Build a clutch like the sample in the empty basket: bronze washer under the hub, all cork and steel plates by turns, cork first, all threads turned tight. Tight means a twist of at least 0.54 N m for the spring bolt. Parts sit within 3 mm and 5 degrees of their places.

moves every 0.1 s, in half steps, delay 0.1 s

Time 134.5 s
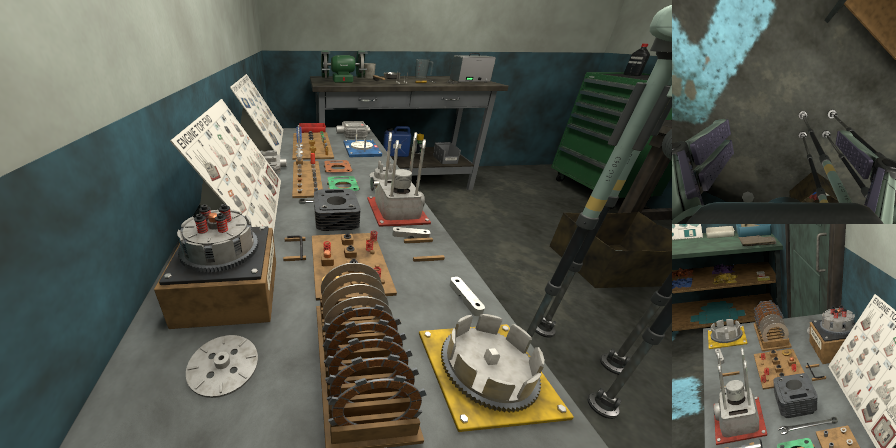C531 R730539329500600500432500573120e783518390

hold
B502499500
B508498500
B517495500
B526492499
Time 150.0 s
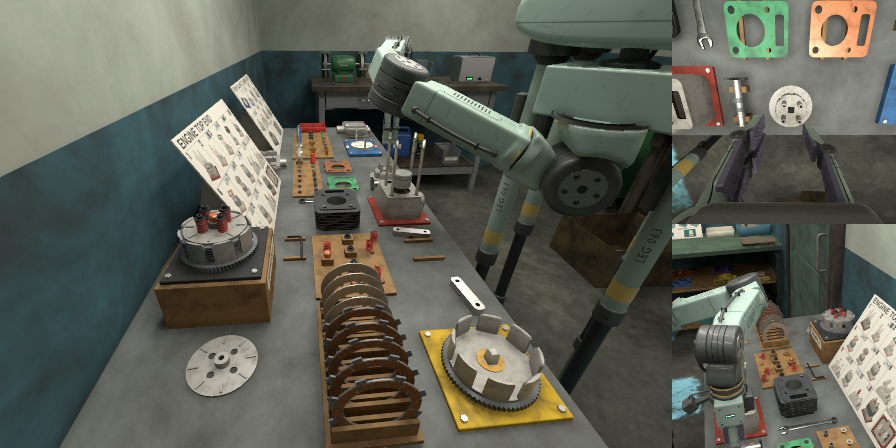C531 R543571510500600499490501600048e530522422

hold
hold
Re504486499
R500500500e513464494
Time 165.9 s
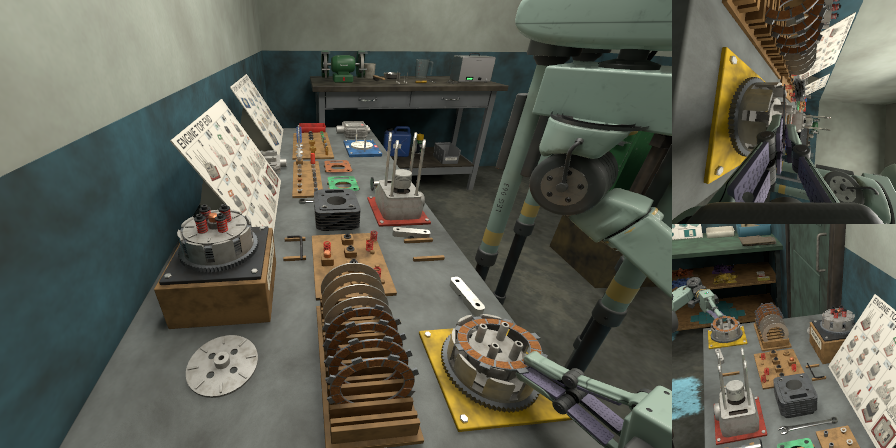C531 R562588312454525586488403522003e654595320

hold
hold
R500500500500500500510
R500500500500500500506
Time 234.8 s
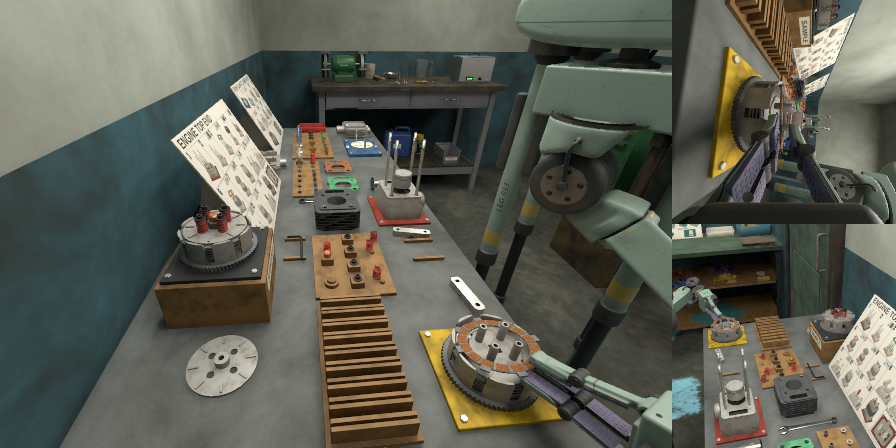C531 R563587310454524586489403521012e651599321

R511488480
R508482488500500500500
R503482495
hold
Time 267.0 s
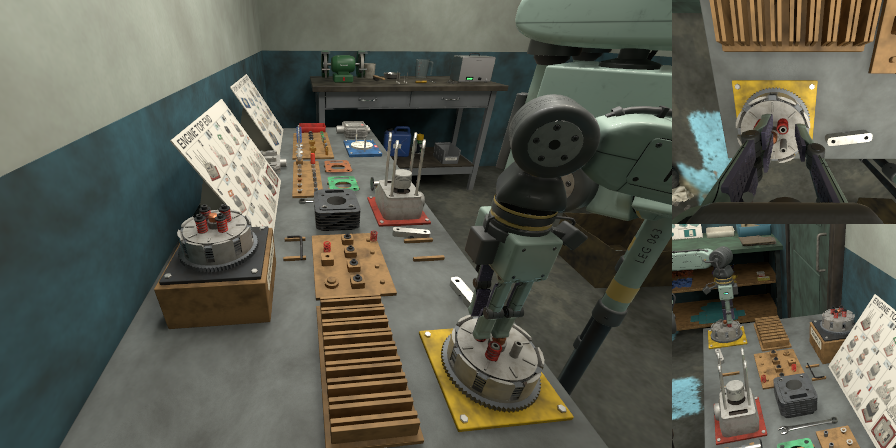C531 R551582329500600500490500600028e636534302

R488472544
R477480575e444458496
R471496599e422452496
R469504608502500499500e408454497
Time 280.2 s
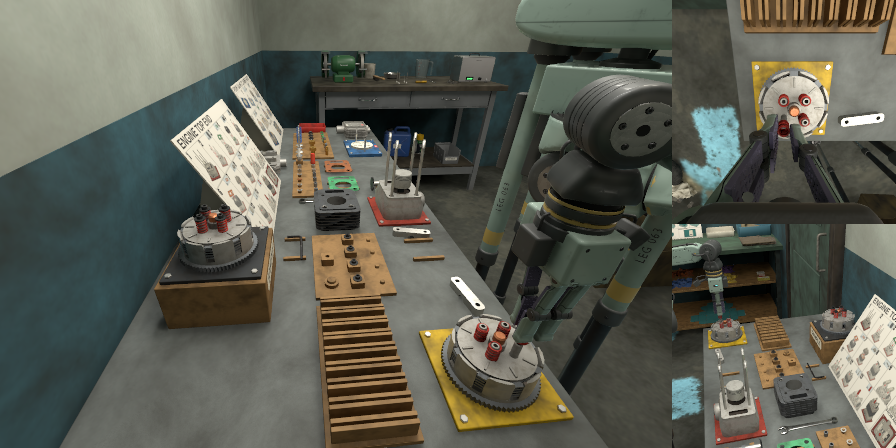C531 R560577321500600500490500600015e648533308

R498522501498498501500
R498514501
R500504500
hold
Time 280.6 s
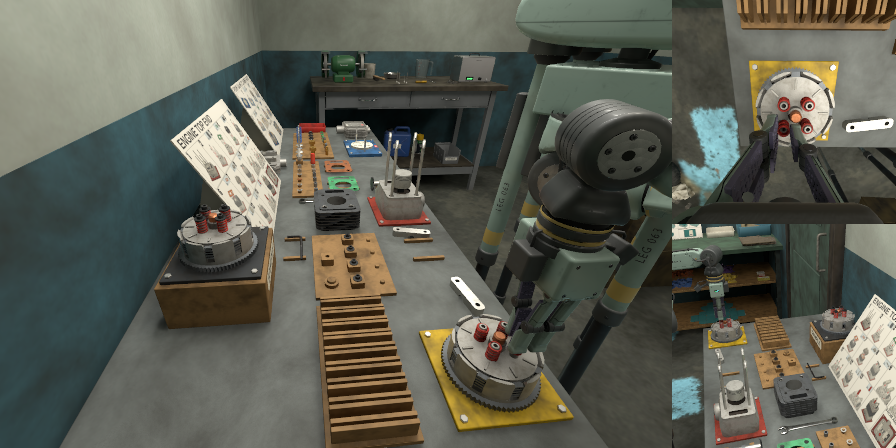C531 R560582321499600500489500599015e648535307

hold
R500500500502500499510
R500500500500500497505
hold
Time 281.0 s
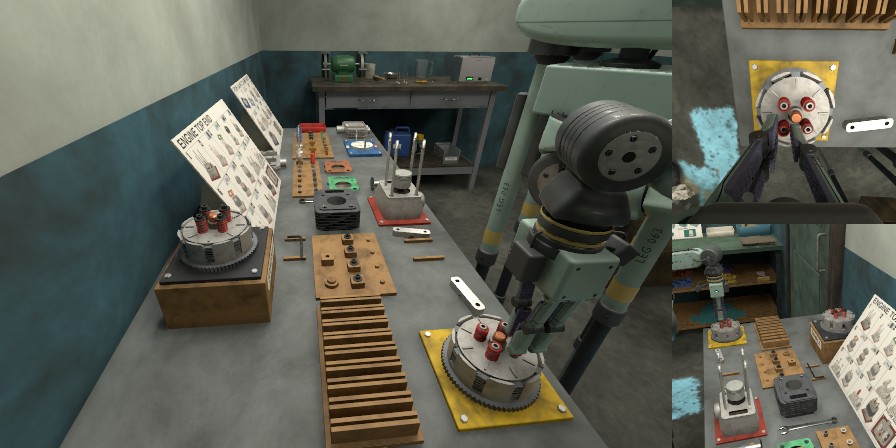C531 R560582321500600500489500599018e648535307

hold
R498498504
R486482515
R469468532e465466490
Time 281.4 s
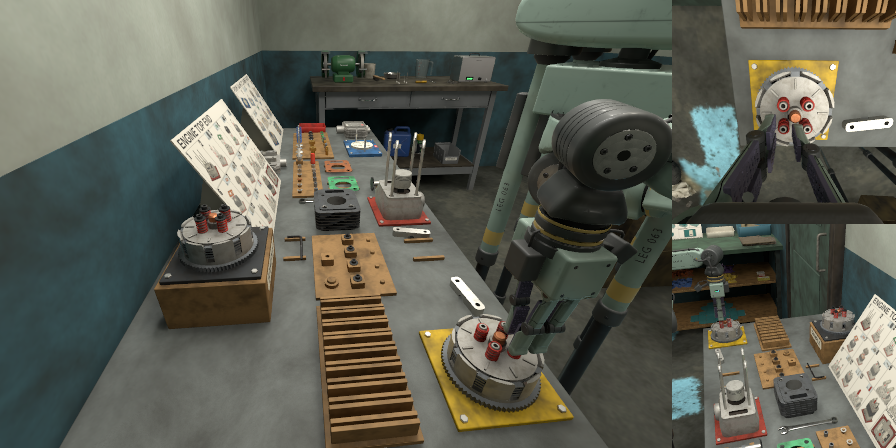C531 R559581322500600500489500599020e648535307

R446474554e435456482
R430490568e410456478
R420498576e392460479
R420502579e386464484
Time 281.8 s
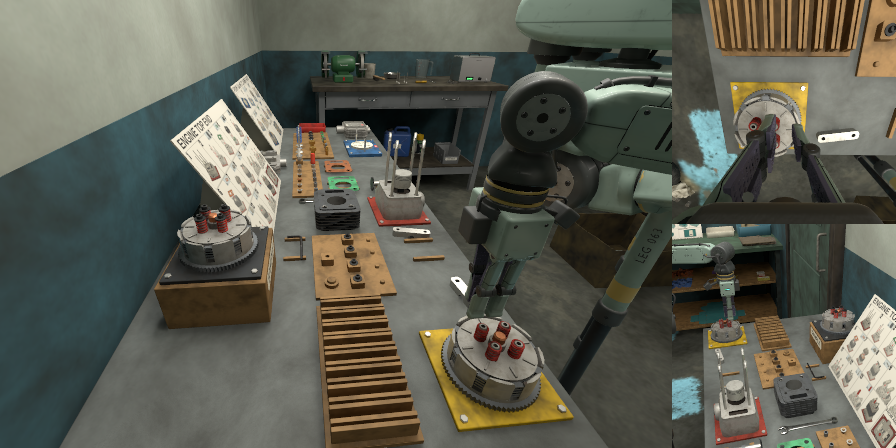C531 R547577334501600499489501599020e634526303

R425508578e383490484
R425516578501502502500e375512486
R425526575
R425532575
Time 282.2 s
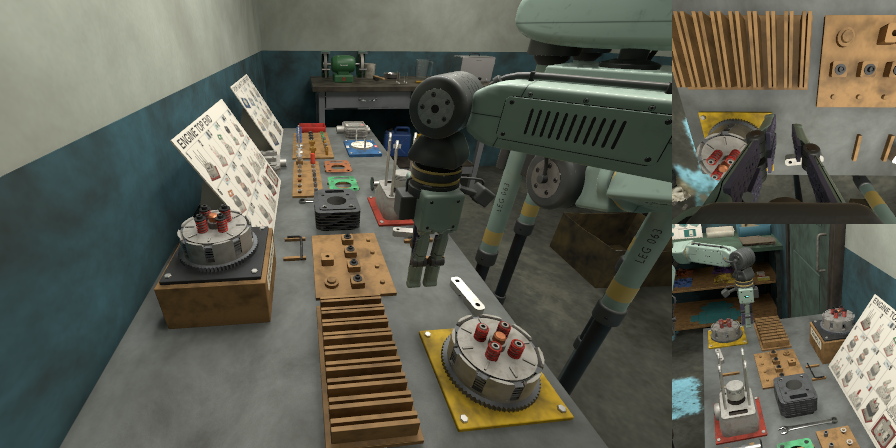C531 R530579351501600499490501600020e607522300

R429534571501500502500e383528508
R435534569e389540511
R446530557e413522519
R455524546e435508522
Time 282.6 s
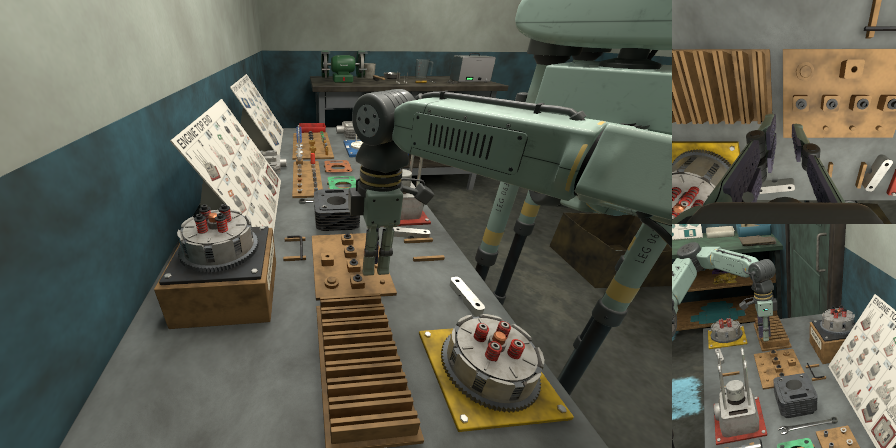C531 R515587366501600500490500600020e581527302

R476512524
R491504508
hold
hold
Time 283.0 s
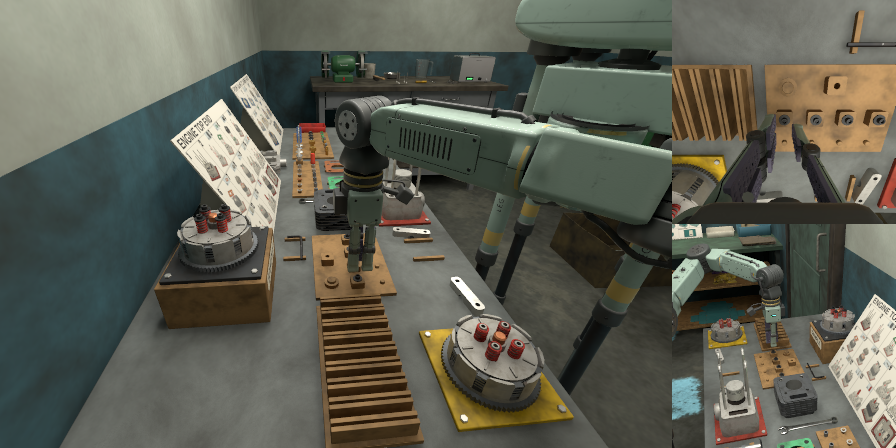C531 R510589371501600500490500600020e572528305

R498518501
R498534504501500502500
R498536501
R500530500
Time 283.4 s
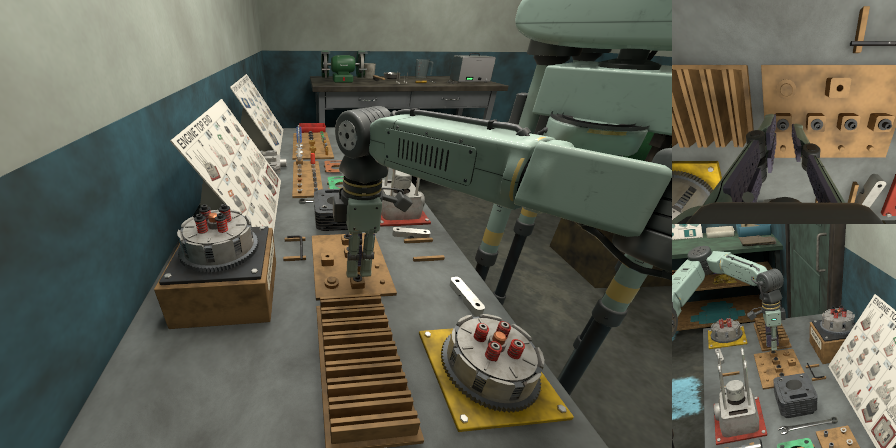C531 R510594371500600500490500600020e571530305

R500516500
hold
R500500500
hold
R500500500500498500480
hold
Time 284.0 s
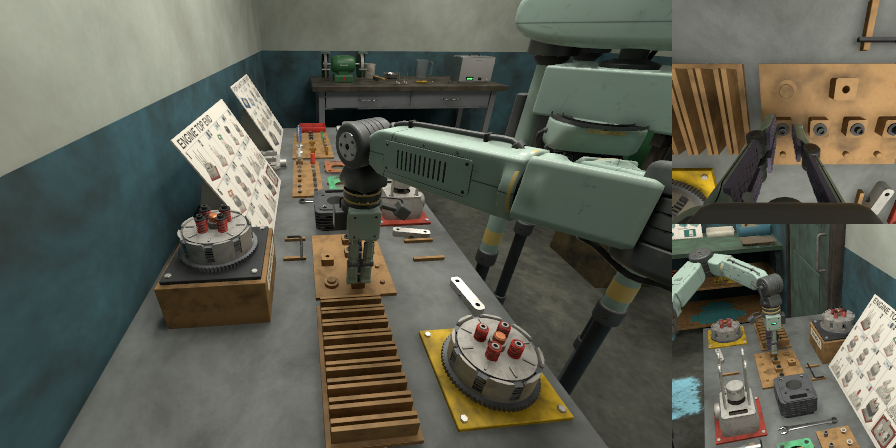C531 R510597371500600500490500600020e571532304

hold
hold
hold
hold
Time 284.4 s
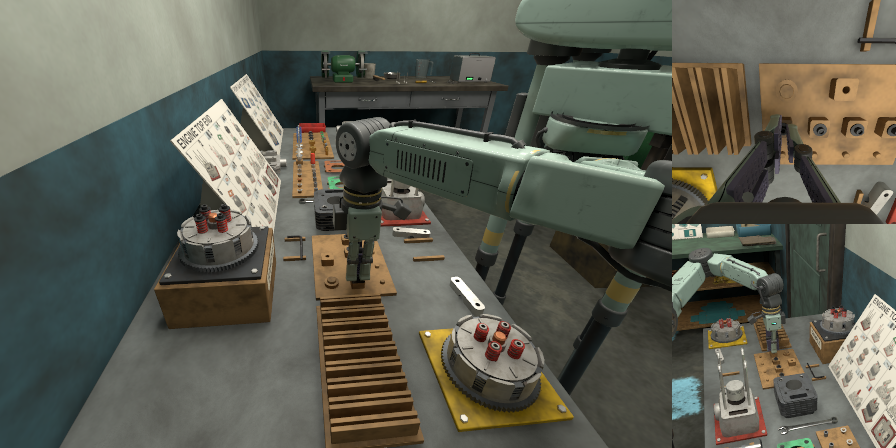C531 R510597371500600500490500599006e571532304

hold
R500492500
R500480500
R500470500e504484502
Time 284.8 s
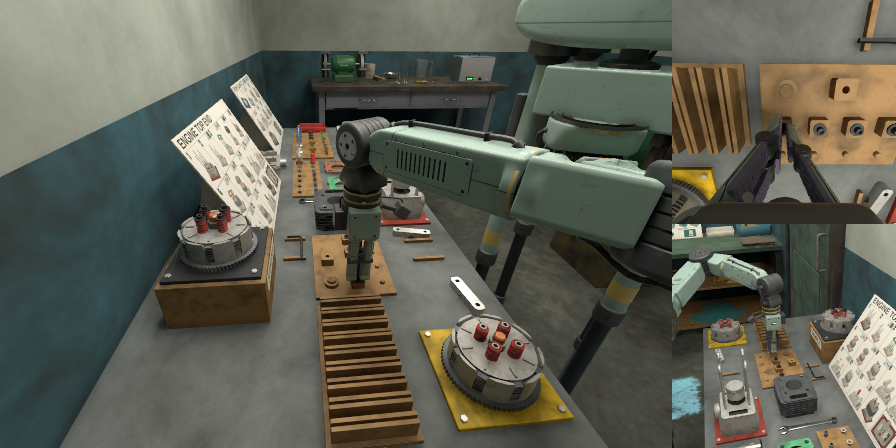C531 R510596371500600500490500599005e571532304

R502460499502498499500e508476503
R510442487500482500500e525464502
R523430472500460500500
R539446453500430500500e564488482
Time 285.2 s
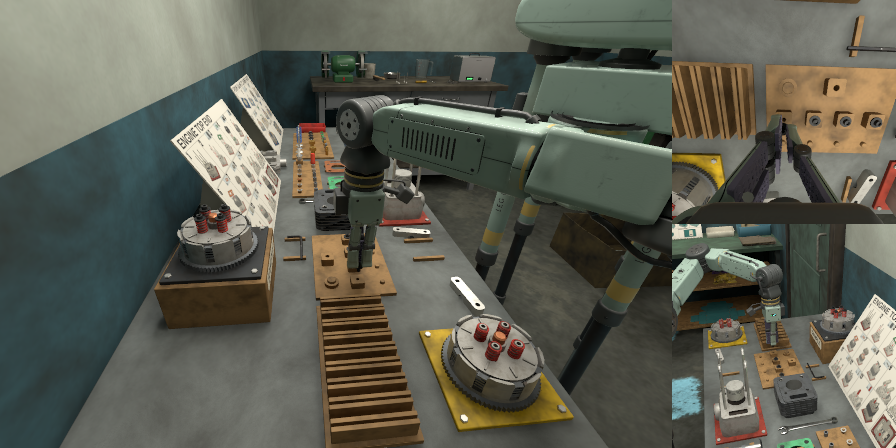C531 R511587370500600500484500599005e574526305

R550470436500406497500e584496475
R557484428500394497500
R558486429500394497500e599492486
R559486428500392500500e602504489
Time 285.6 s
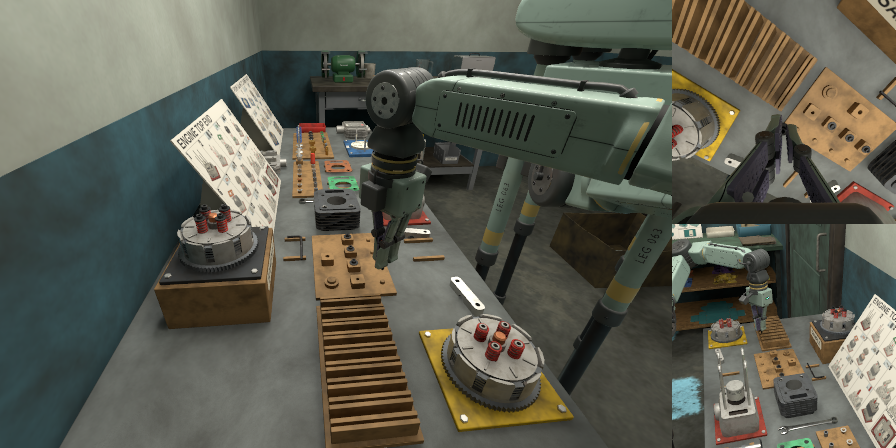C531 R521578358500600501428499570005e592522301

R558488426502394499500
R558486429500394497500
R558484429500392497500e593498510
R555484432499398498500e585502514
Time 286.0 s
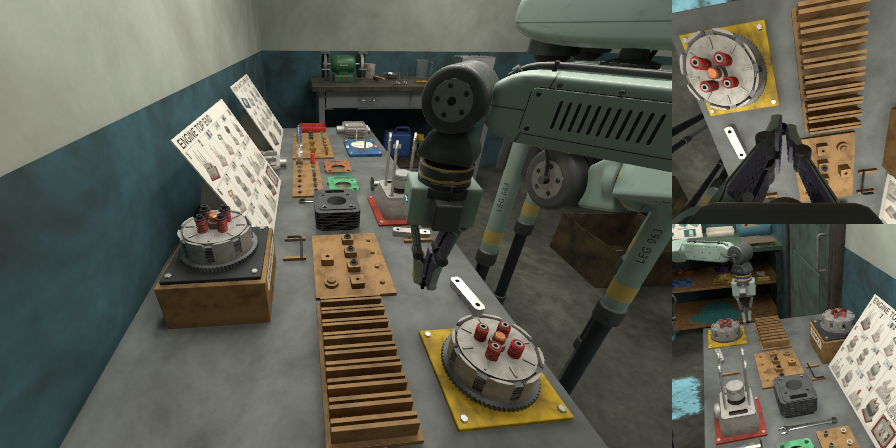C531 R534575342499600501400499495005e615521301

R553488430499402498500e586484526
R549496440499418498500
R544506447500438500500
R536520456500466500500
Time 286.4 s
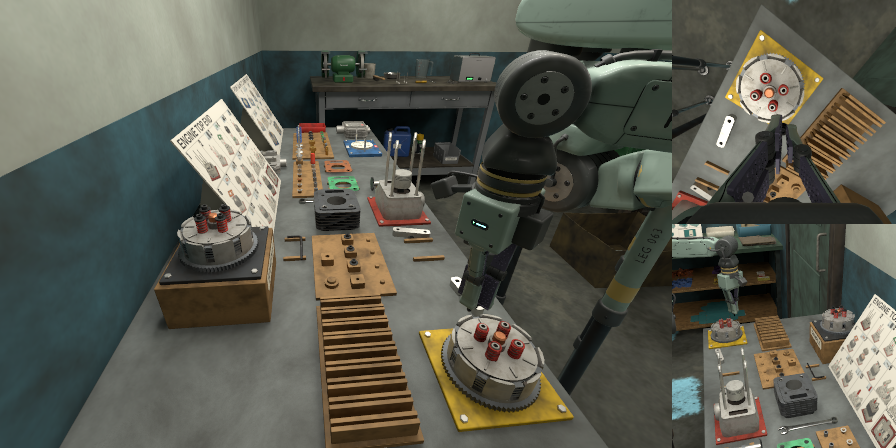C531 R546572328500600500428500431005e634519306

R527526467
R514518483
hold
R500502500499500498500
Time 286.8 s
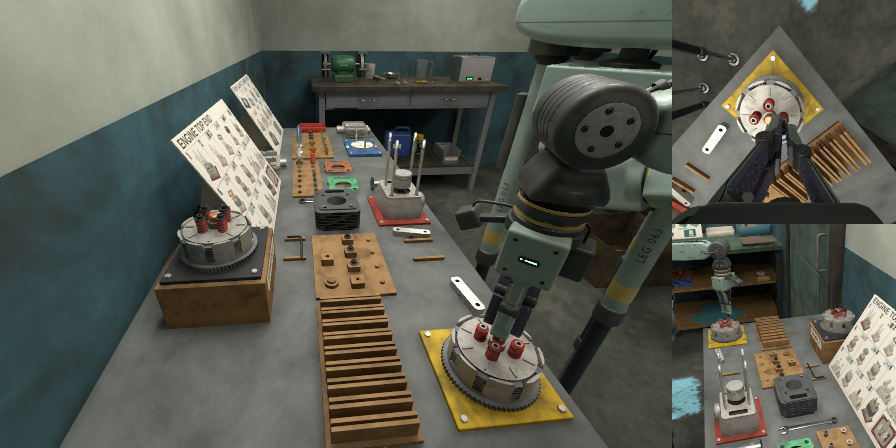C531 R552577320499600501439500421005e642522308

R500500500
R502502499
R500508497
R499516498500502500500
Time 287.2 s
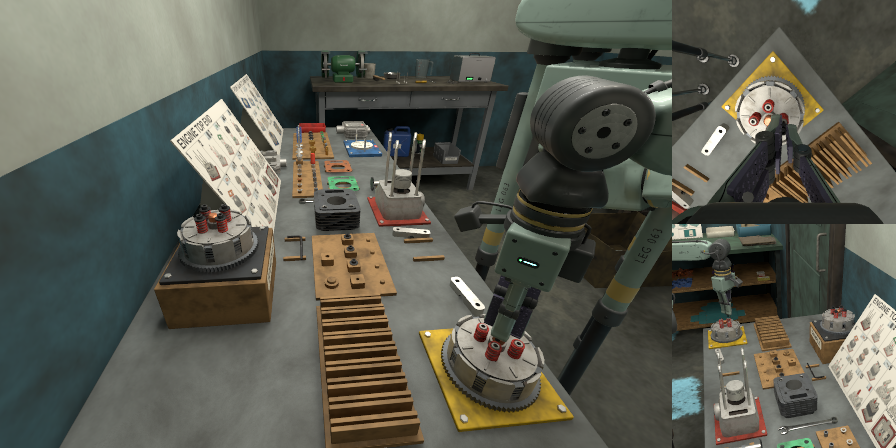C531 R552577320500600500439500421005e641522308

R499518498
R500516500
R500510500
hold
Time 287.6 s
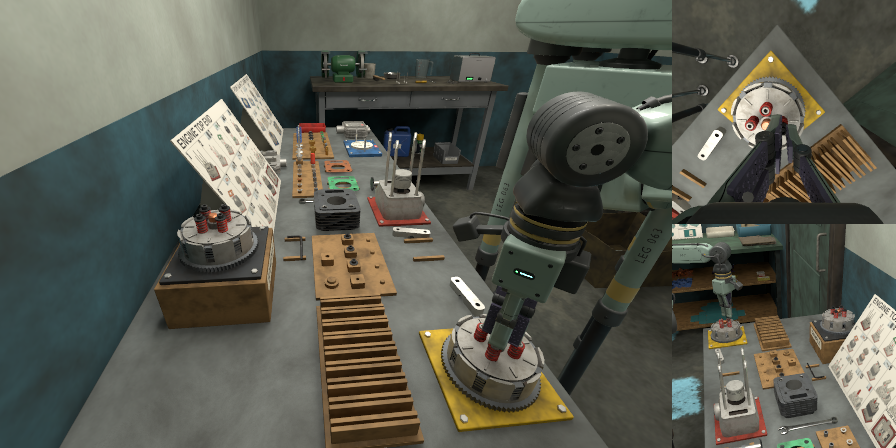C531 R552581320500600500438500421005e641524307

hold
R500504500500548500500e496518493
R498504501500596500500
R498504501500612500500
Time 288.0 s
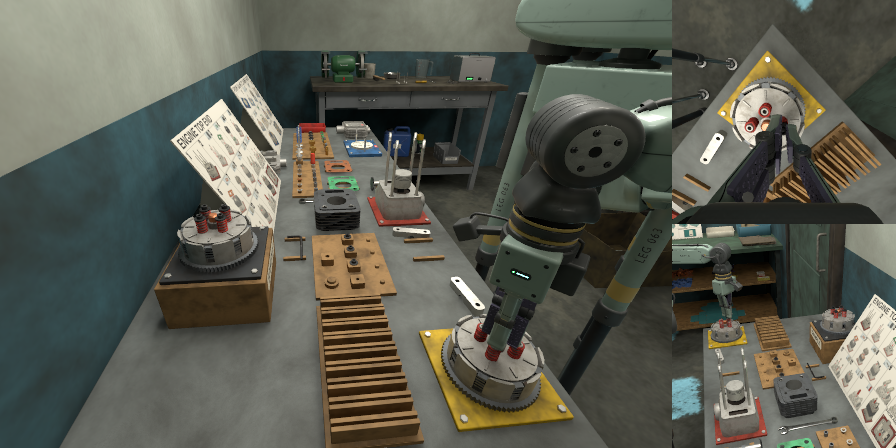C531 R552581320500600500428500431005e641525307

R498504501499616498500e487552479
R501504502499616498500e491530489
R501504502500616497500e496510495
R501504502502618499500e499504498
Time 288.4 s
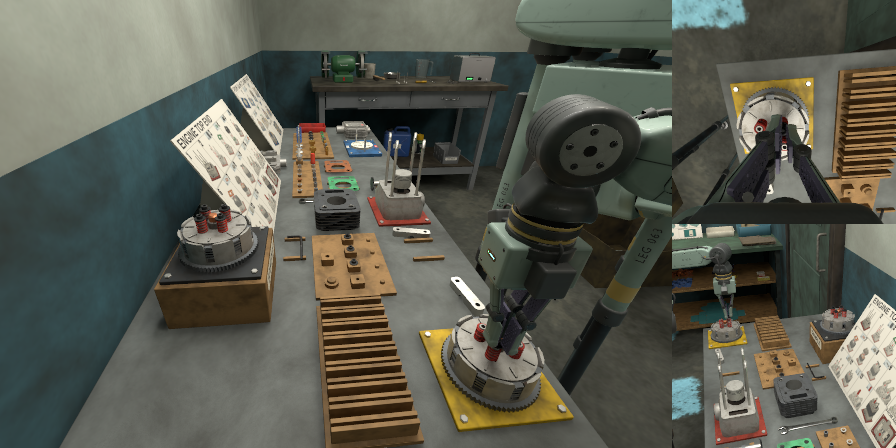C531 R552581320500600500400500508005e639535303

R501504502500616500500e500502500
R501504502500616500500e500502500
R501504502499616498500e499504498
R502504499499616498500e501494502
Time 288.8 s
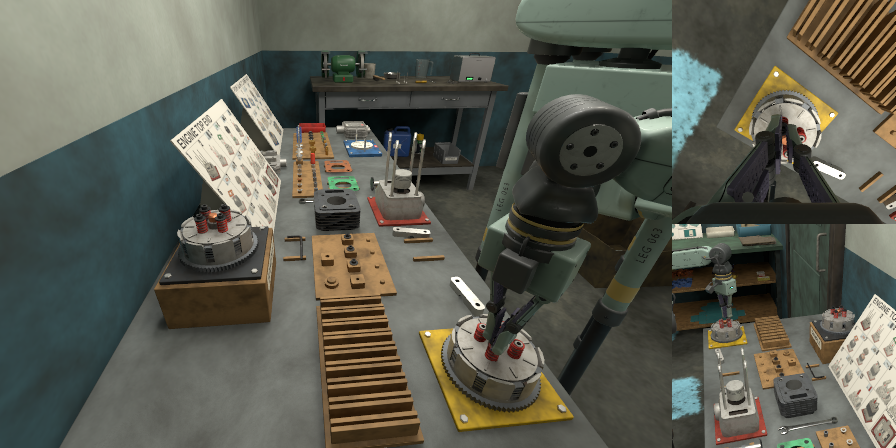C531 R552581321500600500443500582005e639535303

R502504499500618500500e501500502
R502504499500616500500e504500502
R502504499500618500500e499508498
R502504499499616498500e500500500
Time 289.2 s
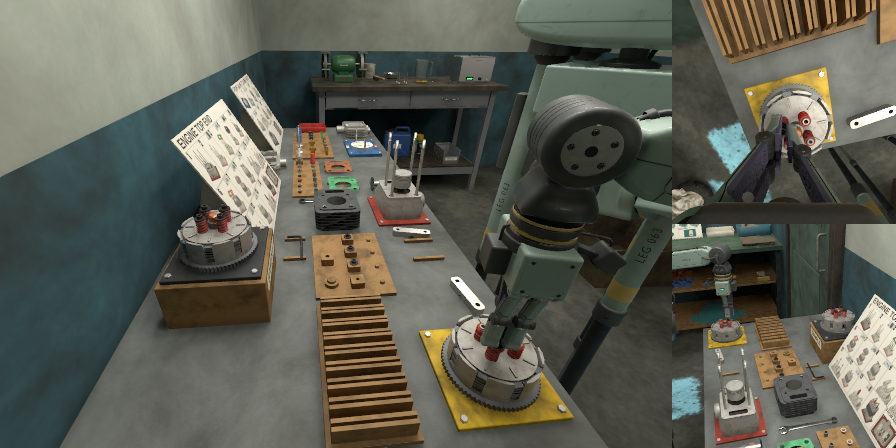C531 R552581321500600500526500596005e639535303

R502504499499616498500e499504498
R502504499500618500500e501500502
R502504499500618500500e503504500
R502504499500616500500e503494503
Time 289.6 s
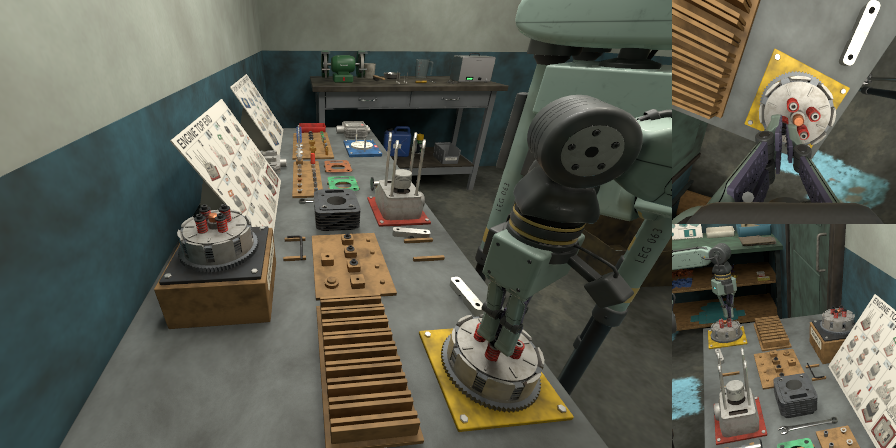C531 R552581320500600500591500542005e639536303

R500504497500616500500e497504500
R499504498500620500500e501496502
R499504498499616498500e497506497
R499504498499616498500e499500498
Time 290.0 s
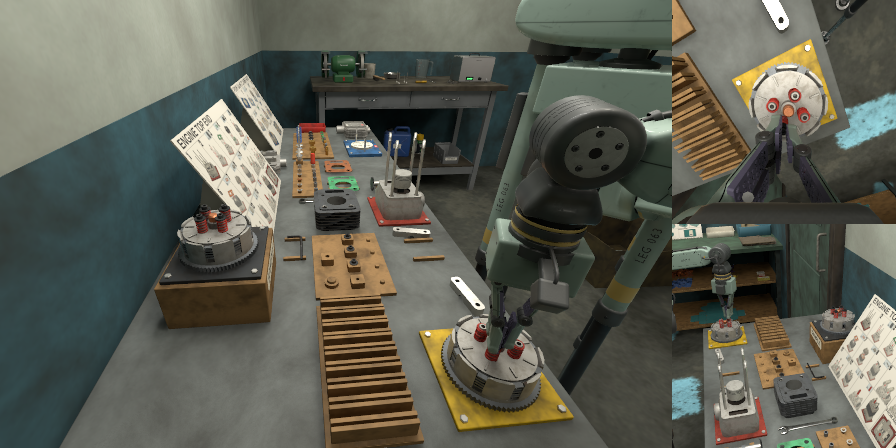C531 R552581320500600500590500457005e640535303

R499504498500608500500e499506498
R500504500500568500500
R500504500500526500500
hold
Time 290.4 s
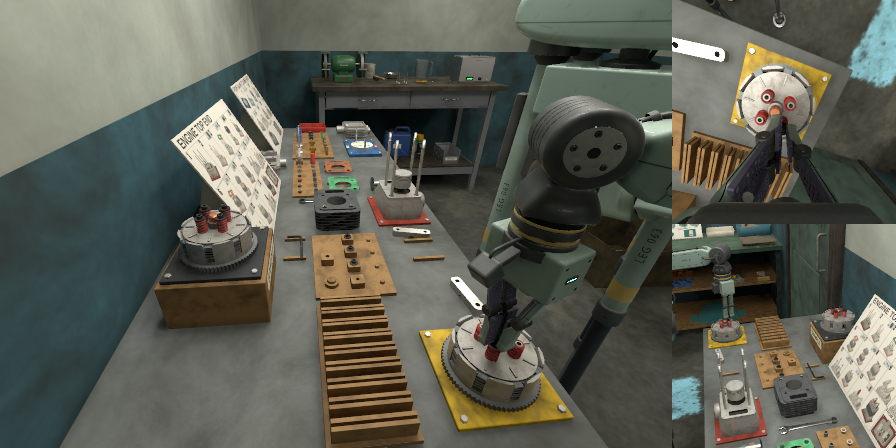C531 R552581320500600500540500408005e639537303

hold
R500500500
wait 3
R500500500500500500510
R500500500500500500506
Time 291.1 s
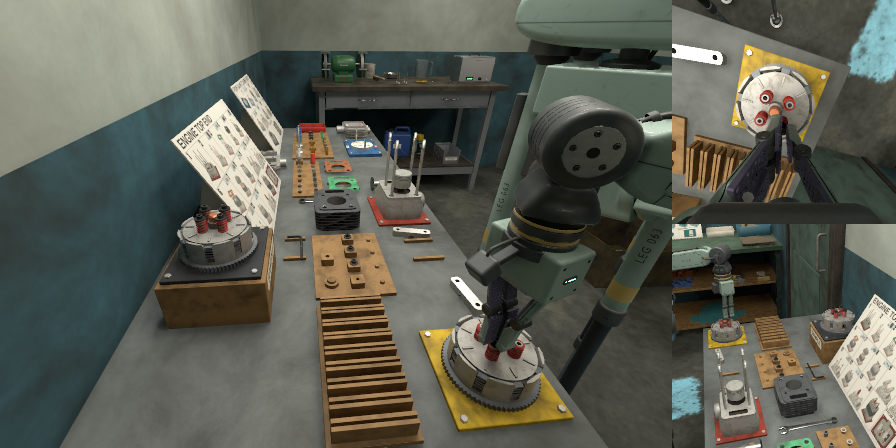C531 R552581320500600500538500408005e639537302

hold
hold
R500500500500498500500
R500500500500462500500
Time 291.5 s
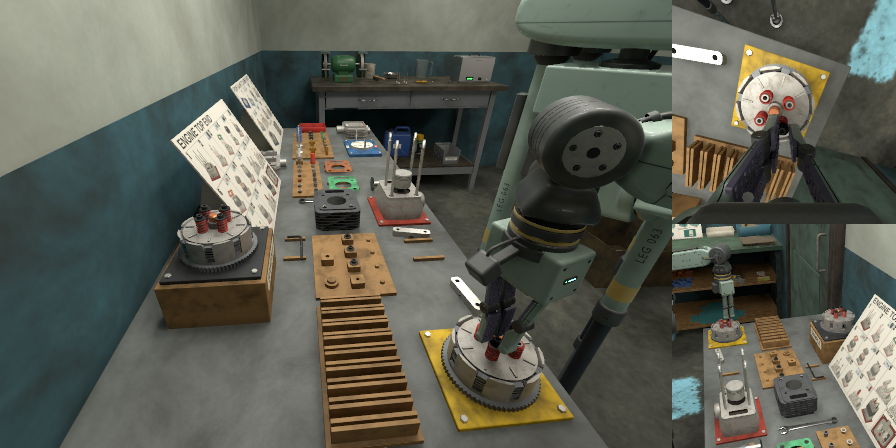C531 R552581320500600500538500408012e639537302

R503500500500416500500e509462513
R504498502500390500500e514448520
R501498502500386500500e511444522
R501500502501386502500
